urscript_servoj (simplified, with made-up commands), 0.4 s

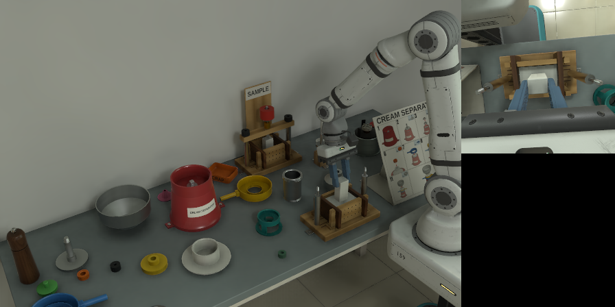R joints 72 9 131 7 54 -165, 174 -289 141, 1 26 -96, 100 -4 0, 31. Torso joints 420. Base. Camera 1116 695 1065, -43 -74 -52, -84 53 -6
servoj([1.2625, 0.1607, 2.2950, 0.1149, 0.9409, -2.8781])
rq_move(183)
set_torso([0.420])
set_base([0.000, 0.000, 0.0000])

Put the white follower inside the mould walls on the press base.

servoj([1.2624, 0.2324, 2.3249, 0.1246, 0.8391, -2.8938])
rq_move(254)
